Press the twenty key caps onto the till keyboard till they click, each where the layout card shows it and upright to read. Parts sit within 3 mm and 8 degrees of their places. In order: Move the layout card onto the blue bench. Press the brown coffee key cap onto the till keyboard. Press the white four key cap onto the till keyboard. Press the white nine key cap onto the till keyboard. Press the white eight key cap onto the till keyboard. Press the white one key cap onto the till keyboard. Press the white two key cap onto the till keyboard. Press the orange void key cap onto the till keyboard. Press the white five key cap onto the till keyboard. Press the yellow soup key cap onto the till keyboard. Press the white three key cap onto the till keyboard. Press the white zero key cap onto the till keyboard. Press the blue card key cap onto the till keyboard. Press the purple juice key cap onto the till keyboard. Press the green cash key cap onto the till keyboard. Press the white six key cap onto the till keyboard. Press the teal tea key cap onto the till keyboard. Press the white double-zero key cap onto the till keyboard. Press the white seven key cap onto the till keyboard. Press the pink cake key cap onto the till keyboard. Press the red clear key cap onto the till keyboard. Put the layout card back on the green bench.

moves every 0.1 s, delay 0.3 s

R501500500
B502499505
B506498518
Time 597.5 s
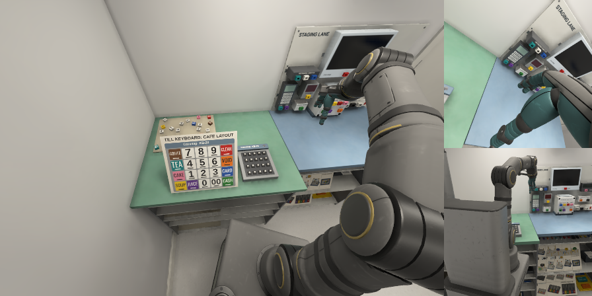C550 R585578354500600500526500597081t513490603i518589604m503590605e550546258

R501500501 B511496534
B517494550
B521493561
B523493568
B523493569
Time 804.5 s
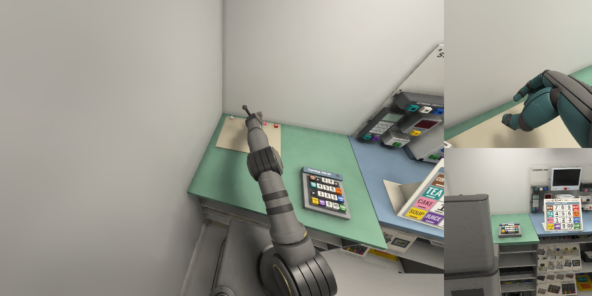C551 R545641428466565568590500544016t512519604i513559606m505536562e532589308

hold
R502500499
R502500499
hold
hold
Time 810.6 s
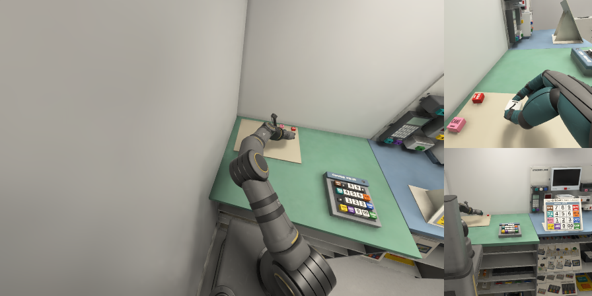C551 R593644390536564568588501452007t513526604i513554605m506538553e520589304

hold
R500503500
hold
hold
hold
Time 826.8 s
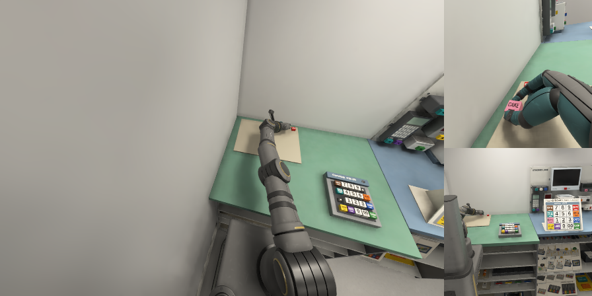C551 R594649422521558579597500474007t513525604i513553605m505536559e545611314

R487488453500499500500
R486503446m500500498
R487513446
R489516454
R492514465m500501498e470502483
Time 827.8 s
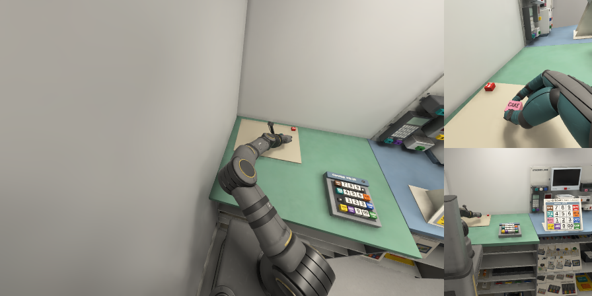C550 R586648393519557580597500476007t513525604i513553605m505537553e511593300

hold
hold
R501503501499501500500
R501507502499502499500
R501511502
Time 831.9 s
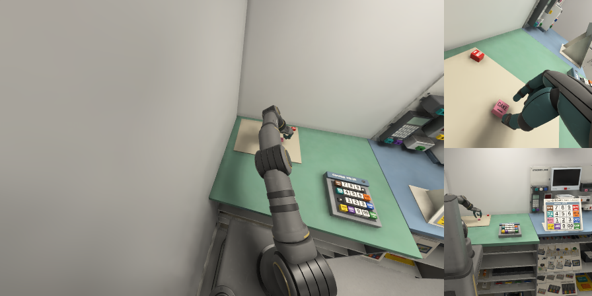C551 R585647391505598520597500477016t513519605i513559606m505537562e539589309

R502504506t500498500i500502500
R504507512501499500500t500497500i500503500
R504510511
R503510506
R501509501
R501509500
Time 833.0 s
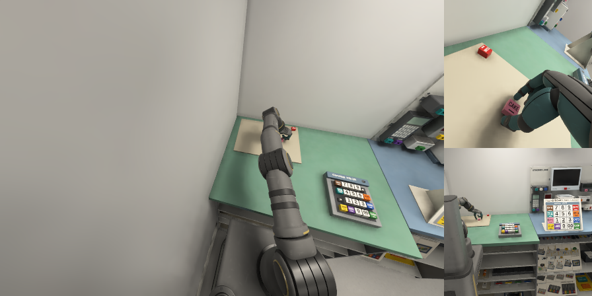C551 R586653394505598520597500478020t512517605i513562606m505537562e542595312

Rt500510500i500490500
Rt500507500i500493500
Rt501511497i501490497m500500499
R501496500t502521493i503480492m500500497
R501491500t503531486i505470485
R501484500t504531486i506470485m500500497
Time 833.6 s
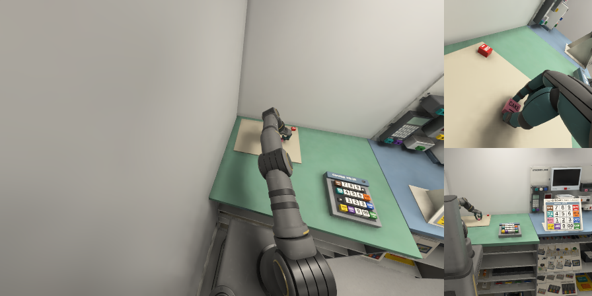C551 R586653394505598520597500478010t513523605i513555606m505537562e542595312

R501479498500499500500m500500497
R504474492500496500500
R508471483500491500500i506471485m500500497
R515473468500485500500
R520477456500479500500
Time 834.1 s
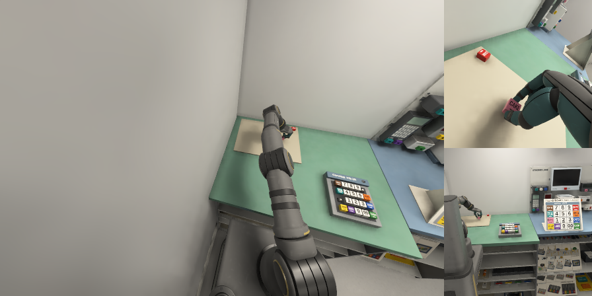C551 R586647394504598521598500478007t512525604i513553605m505537558e541591310

R525486444499474500500m500500498
R528494436499470500500
R529500432499468501500
R528502432499467501500m500501499
R525502439500471501500
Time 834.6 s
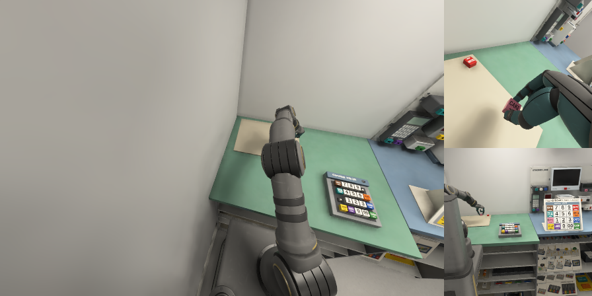C551 R594637377499598521600500507007t513525604i513553605m506537554e538563293

R522501447500475500500
R520500454500478500500
R519499458499479500500
R518499461499480500500e519494470
R517499463499481500500
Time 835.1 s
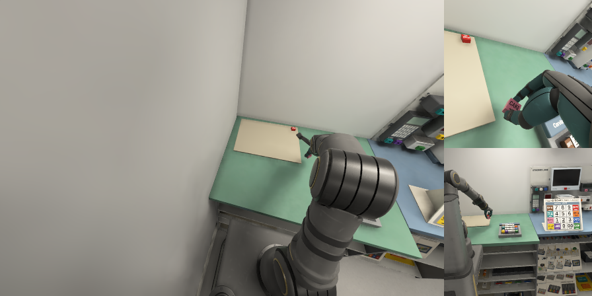C550 R604638350489598518586501551008t513525604i513553605m506538553e553549270

R518500462499480500500
R522500453500476500500
R526500444500472500500
R527499442501470500500
R525501446500472500500
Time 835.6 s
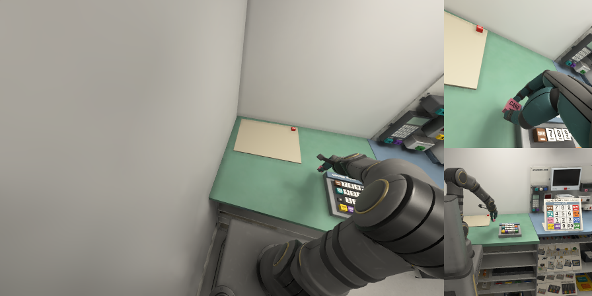C550 R612638332484598513567501574008t513525604i513553605m506538553e559547259

R519505457500478501500
R513509468499484501500
R508511483
R504510493
R501507499
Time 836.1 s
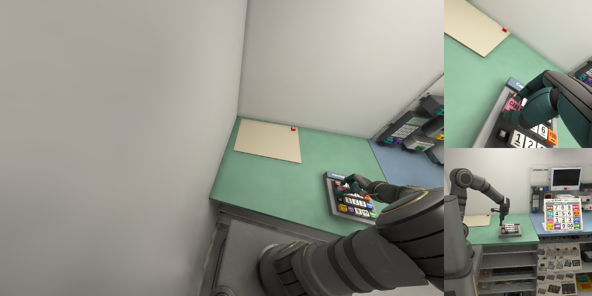C550 R622639309480598507533500595008t513525604i513553605m506538553e566549256

hold
hold
hold
hold
hold
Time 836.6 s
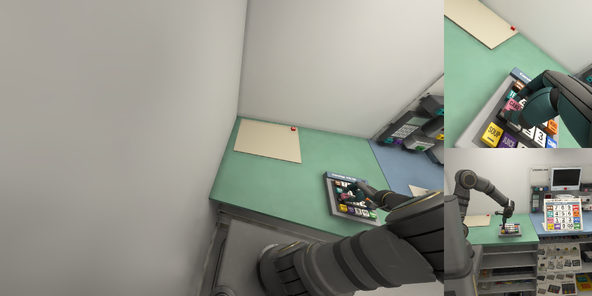C550 R623642306479598505528501596008t513525604i513553605m506538553e569550257

R500500501
hold
Rt503531485
R500500501
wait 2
R498502500501500499500
R497504499
R497506499502500499500
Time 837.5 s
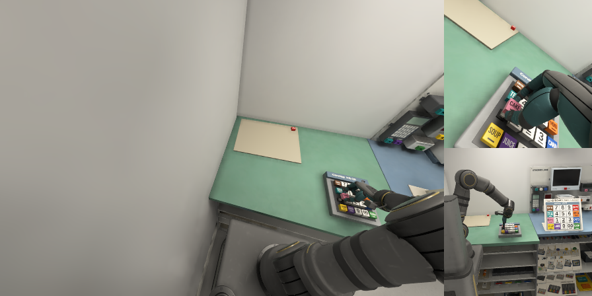C550 R623642306479598505528501596007t512526604i513553605m506538553e569550257

R499507499
R500509499503501499500
R500509499503501498500
R500509500504501498500
R500509500503501499500
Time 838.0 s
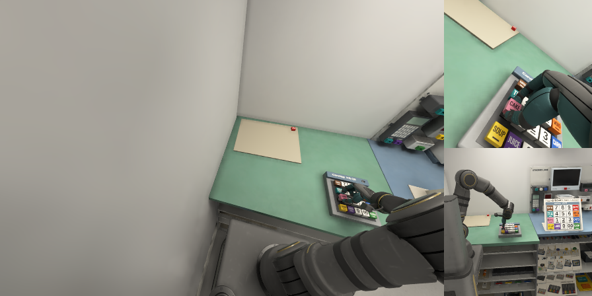C550 R622645306481598507528498596007t511526604i513553605m506538553e570550257

R500511500
R501511501
R500509501
hold
hold
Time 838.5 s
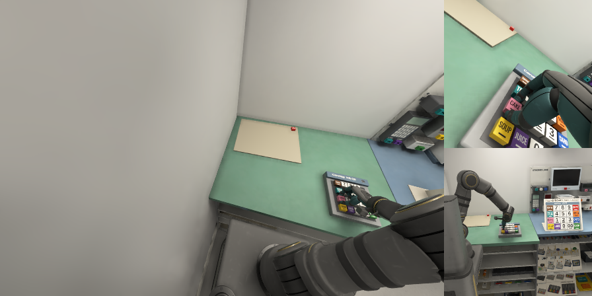C550 R622648306482598512529494595007t512526604i513553605m506538553e572551257

hold
R501503502t502516495i503484495
R501500502t500501500i500500501
R500499502t500499500i500501500
R500498501t499499500i499501500
R500495501t500499499i500502499
R500490500t500498500i500503500
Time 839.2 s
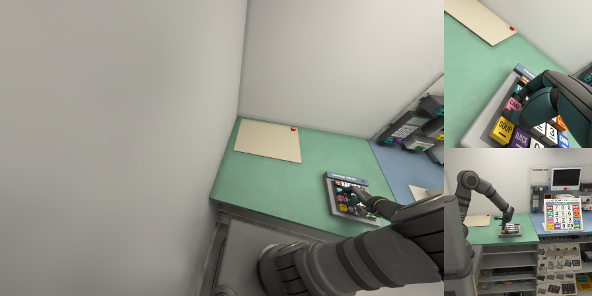C550 R622647306482598512529494595010t513524604i513555606m506538553e571551257

R500483501t500497500i500503500
R500479502i500501500
R499480510500499499500t500497500m500499503
R498483520500499497500t500498500i500501500m500500505
R495490537500498494500m500500505
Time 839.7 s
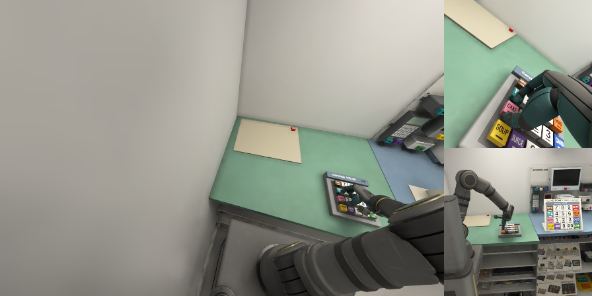C550 R622643306482598512529494595014t512521604i513558605m506538553e568549256

R494495551499498491500m500500505
R491498563499497489500m500499504
R490499570499497488500m500499503
R489500574500497487500
R490500576500497487500m500500501
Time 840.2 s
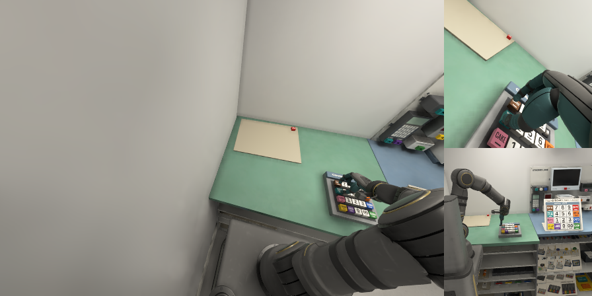C550 R620638322492599510526492596016t512519604i513559605m506537560e565549259

R490500576501497486500
R489499576501496486500
R489499576501496486500
R489499576501496487500
R490500576501496487500
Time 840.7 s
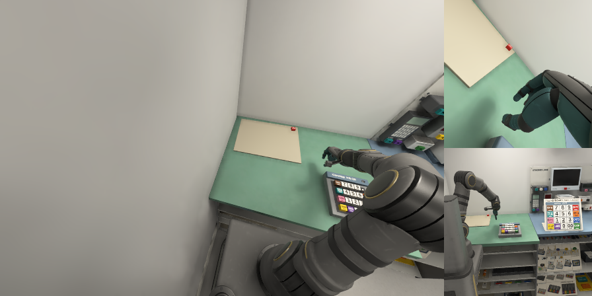C550 R617638352509599509520489597016t512519604i513559605m506536562e569554272

R490502576501496486500
R490507576501496486500
R490514575501496486500
R491519570502496487500
R492522563502496488500
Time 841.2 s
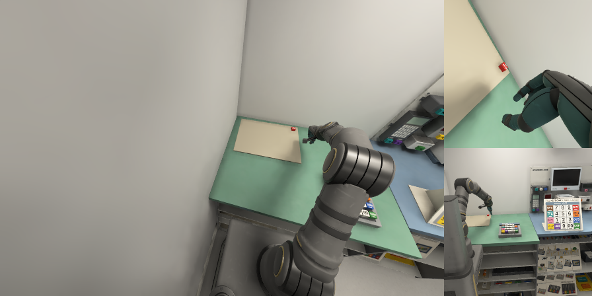C550 R613638386527596511511486598016t512519604i513559605m506536562e563568295

R493519550502497490500
R494515536501497493500
R496509520
hold
R501501502501500499500
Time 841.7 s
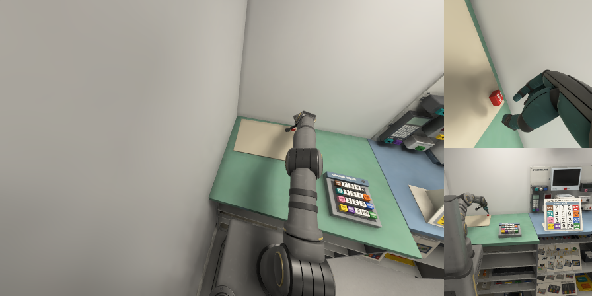C551 R610646413543589514503483599016t512519604i513559605m506536562e560597311

R500500500
hold
hold
R502506498t501497500i500503500
R503512497500499500500
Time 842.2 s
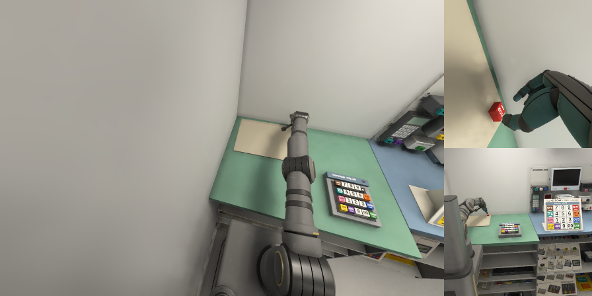C551 R609648417545588515502483598016t512519604i513559605m506536562e562602311

R502515497
R502513498t500499500
R500509499
R501504500
hold
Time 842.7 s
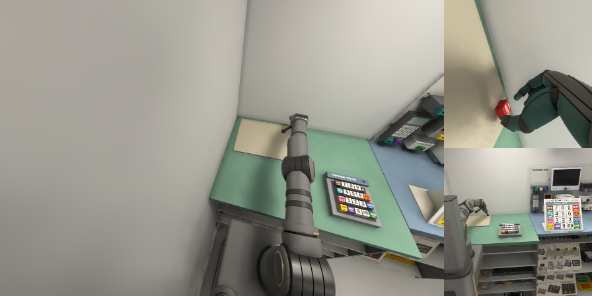C551 R609652416545588515501483598020t513517604i513562605m506537562e562602311

hold
hold
hold
Rt500500501
R500500499
hold
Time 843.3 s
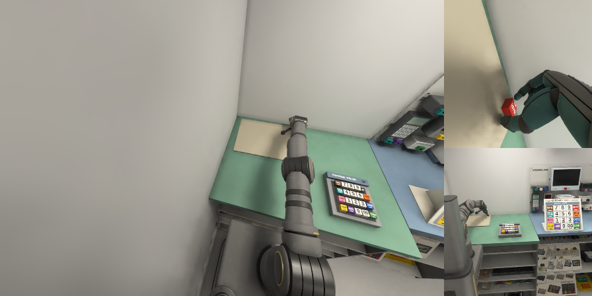C551 R610653416545588515501483598020t513516604i513562605m506537562e562603312

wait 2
Rt501504500i500498500
R501501500t501509500i500492500
Rt500512499i500489500
R501500500t500506499i500490500
R501496500t500502499i500499499
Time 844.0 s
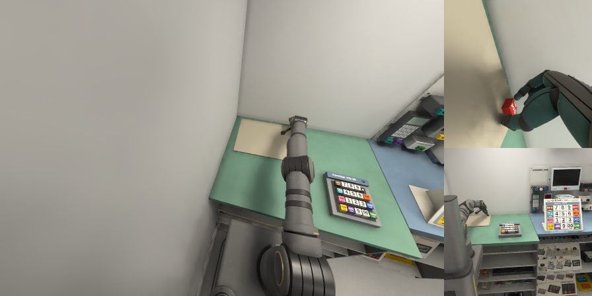C550 R609653416545588515501483599015t512520605i513559605m506537562e562602312

R500491500t502513496i502488496m500500499
R500484500t503526490i504477490m500500497
R499479498500501501500t504533485i505470485
R496477491500505503500t504531485m500500497
R491476482501511506500i503470485m500500497
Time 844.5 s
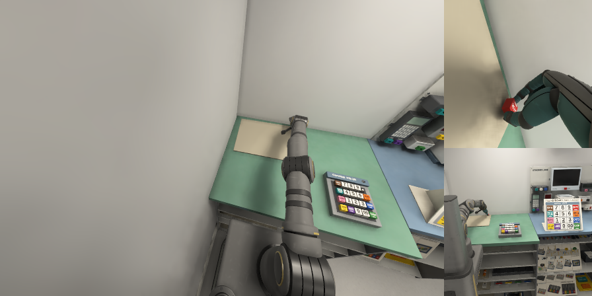C551 R609651416545588515501483598008t512525604i514554605m506537561e562601311

R483476469502520511500t507530486
R477478457503529515500m500500497
R472483447505537517500e432464483
R470489442507542517500
R469494441509544515500t506531485m500500498
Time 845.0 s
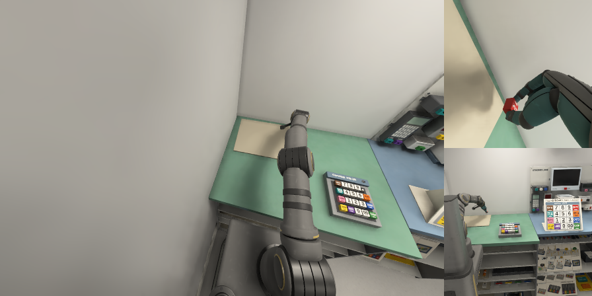C551 R604641407536593509523482596007t511526604i513554605m506537556e549584308

R470497442509545512500
R472498446509545509500
R473498449508545507500i506471485m500501499
R474498452507544504500
R474499455506544503500
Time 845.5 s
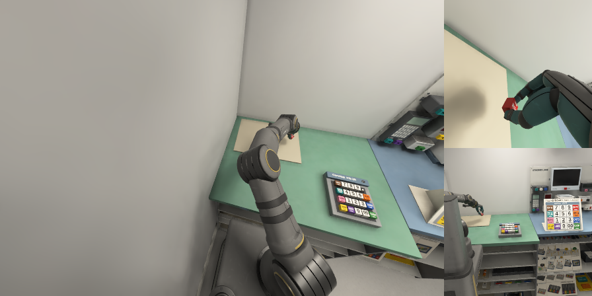C550 R589639379517598504584483552007t513526604i513554605m506537554e519580299

R476499458504544501500e473532492
R478500461502545501500
R480500465500545500500
R481500468498544501500
R483500471496544502500
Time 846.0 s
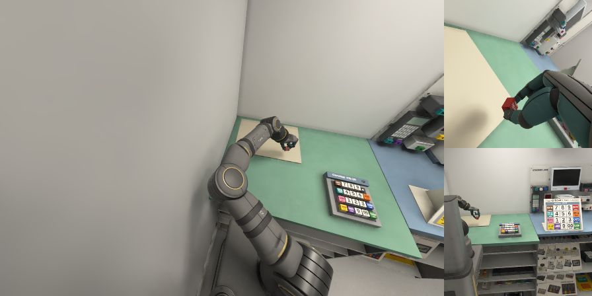C550 R578638360516599502598485487007t514526604i513554605m506538553e503592293

R485500473494544504500
R488500477493544506500
R490500479493544508500
R493500483493542510500e539492522
R495500485494540511500e544478517
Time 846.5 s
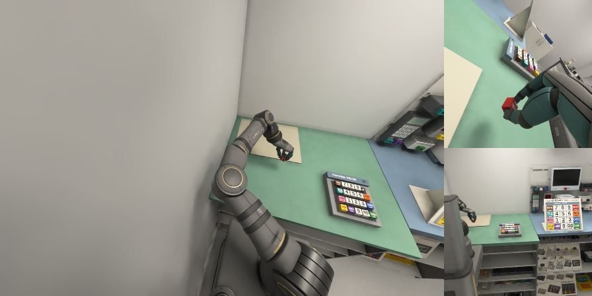C550 R571638348509599489574486434007t514526604i513554605m506538553e508596299

R498501488495537513500e557458510
R499501490496535514500t503531485e571447502
R499499492498533514500e580449494
R499496494500532515500e574462489
R500496495501532516500e558477488
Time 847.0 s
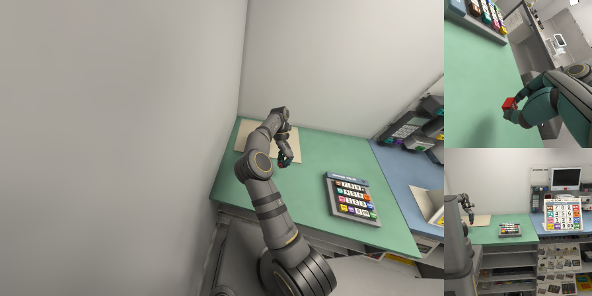C551 R567640341483597482525487404007t514526604i513554605m506538553e530584306

R501497496502528515500e538488491
R502500497502522512500
R502500499502513508500
R501500499
hold
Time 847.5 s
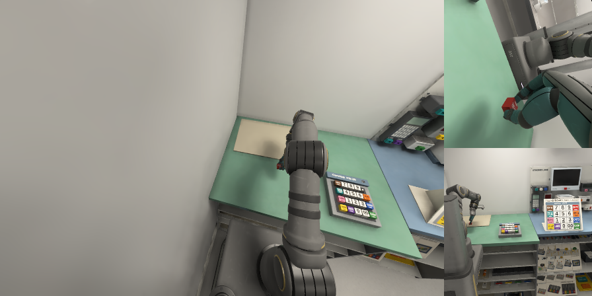C550 R566638339458591497483489402007t514526604i513554605m506538553e553573301

hold
Rt502531485
hold
B500495500
B500486500
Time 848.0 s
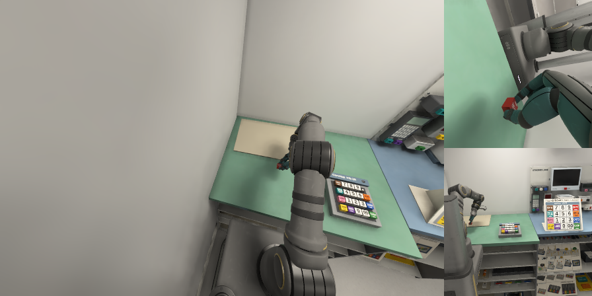C550 R566638339455589500478489403007t513526604i513554605m506538553e554573301

B500475500
B500465500
B500455500
B499446500
B499439500
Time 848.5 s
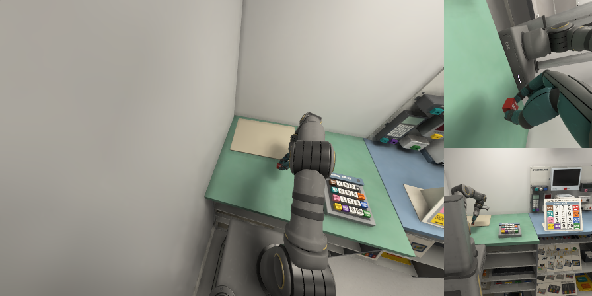C551 R566638339455589500478489403007t512526604i513554605m506538553e553573301

B499435500
B500432500
B500430500
B500430499
B499433499
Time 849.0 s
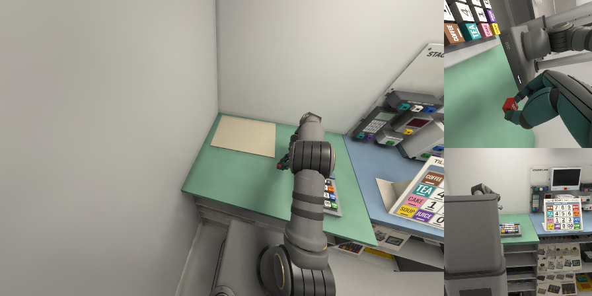C550 R566638339455589500478489403007t512526604i513554605m506538553e554573301

B499437500
B499443500
B500450500
B500459500
B500469500
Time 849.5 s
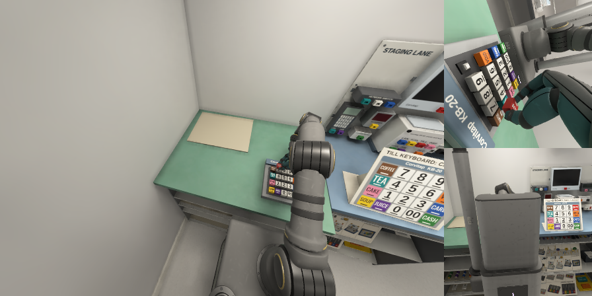C550 R566638339454589500478489403007t512526604i513554605m506538553e554573301

B500480500
B500491500
hold
hold
hold
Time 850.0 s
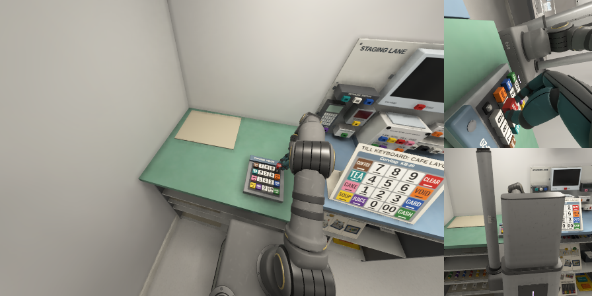C550 R566638339454589500478489403007t512526604i513554605m506538553e554573301

R501500500
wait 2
R501507500500500499500
R501514501500499497500
R501517501
R501515500
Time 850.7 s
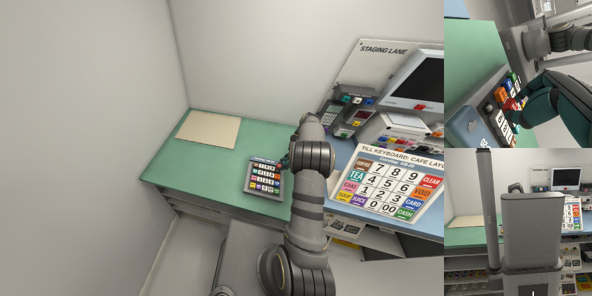C550 R566638339455589500478489403007t512526604i513554605m506538553e554573301

R501512500
R501510500
R500509500
R500509500
R500510500
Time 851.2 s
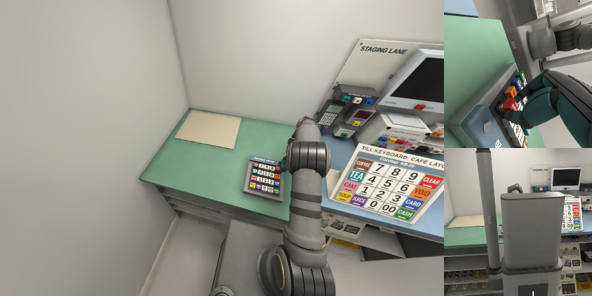C551 R566646339457590499479489403007t512526604i513554605m506538553e554575303

R500509500
R500509500t506530486i506470485
hold
hold
hold
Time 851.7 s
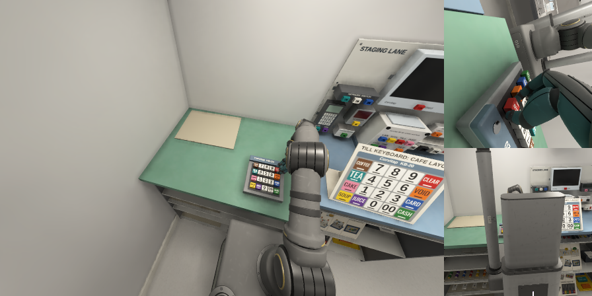C550 R566648340457590500479490403007t510526604i513554605m506538553e554577304

R499502500t503516495i503484495
R499499500t500501500i500499500
R499498500t500499500i500501500
R499497500t500499500i500501500
R500494500t500498500i500501500
R500489500t500498500i500502500
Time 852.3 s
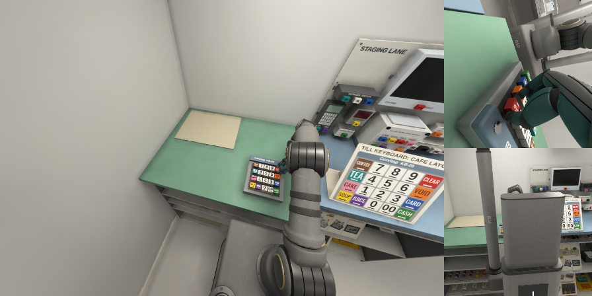C550 R566648339457590500479490403010t510525604i513556605m506538553e554576303

R501483500t500497499i500503499
R501480500500499500500t500497500i500502500m500500501
R503481500501494499500t501497500i500501500m500499504
R506484501502487498500t502498501m500498506
R511481502504477496500m500499506
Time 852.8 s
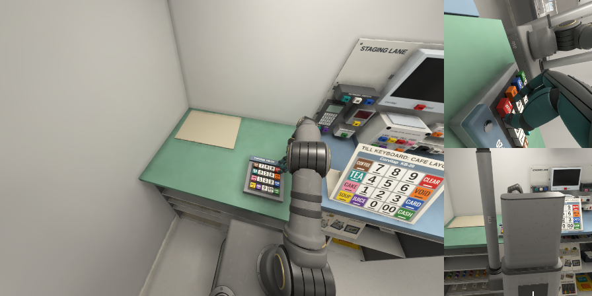C550 R566643339457590500479490403014t510521604i513559605m506538553e554574302

R515477502507467495500t502500500m499500505
R518472503509459494500
R521469502511453495500m500500502
R522467502512451497500
R523466502513449499500
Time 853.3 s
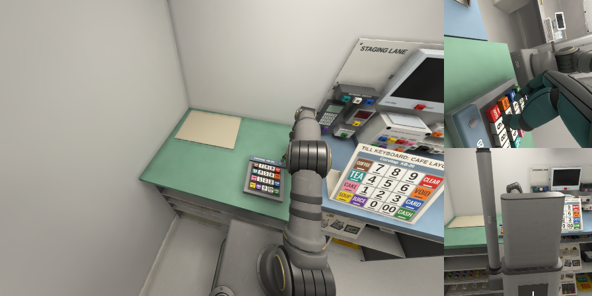C551 R572633340464593492516498401015t512520604i513559605m505536561e551571300

R524466502513449501500
R524466503513448502500
R524466503512448504500
R524466503511448507500
R524466502510448509500
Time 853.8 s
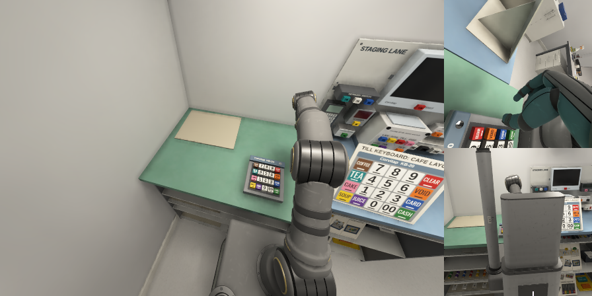C550 R582619341473595487580514442015t513520604i513559605m506536562e547558287

R525467503508448510500
R524467503506448511500
R524467504504448512500
R524467505502447513500
R524467505500448513500
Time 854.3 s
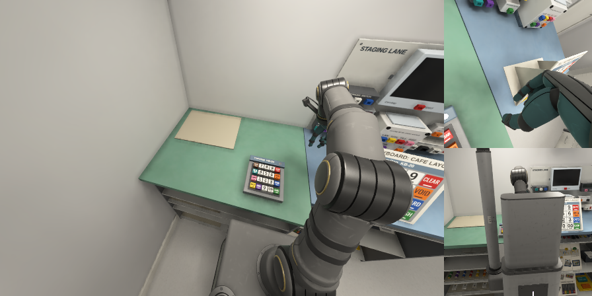C550 R592604342473594479593531520015t513520604i513559605m506536562e551550272

R522470505498450512500
R519473504497455510500
R515479503496464508500
R511485502496474506500
R506492501497485503500
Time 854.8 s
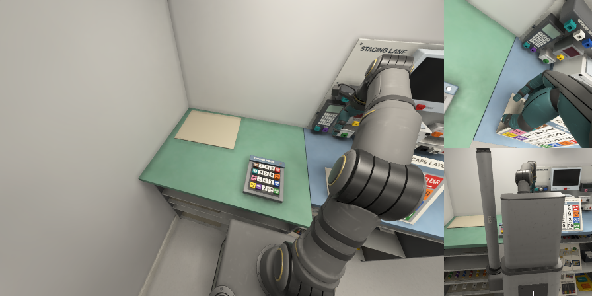C550 R602589344480589459546545577015t512520604i513559605m506536562e560554278

R502497500
hold
hold
hold
hold
